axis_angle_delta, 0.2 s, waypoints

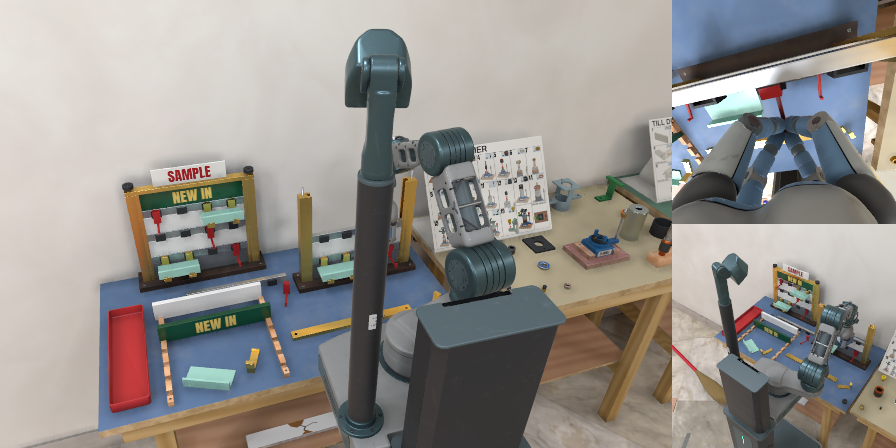R 526 -83 157, -3 4 -100, -82 -57 0, 3, tips 0 -10 158, 12 0 158, 0 12 158, -10 0 158. Base. Camera -700 415 1096, 80 -24 -55, -28 -96 2

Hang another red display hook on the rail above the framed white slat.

position: 0.0 0.0 0.0; rotation: -0.05 0.99 0.10 0.1; gripper: 0.0; thumb: 0.0 0.1 -0.1; index: -0.1 0.0 -0.1; middle: 0.0 -0.1 -0.1; ring: 0.1 0.0 -0.1
base: 0.0 0.0 0.0
